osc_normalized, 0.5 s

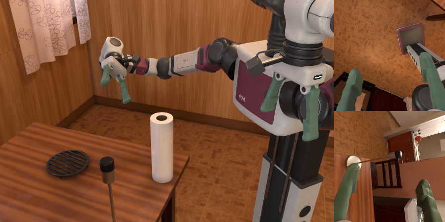R 457 -260 1181, 23 89 -38, 62 16 77, 100. L 271 287 1325, 0 0 -100, 0 -100 0, 100. Camera 703 684 1652, -36 -79 -49, -91 41 -1

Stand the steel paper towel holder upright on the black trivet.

[0.482, 0.455, -0.277, 0.248, 0.576, -0.162, -1.00, 0.000, 0.000, 0.000, 0.000, 0.000, 0.000, -1.00]
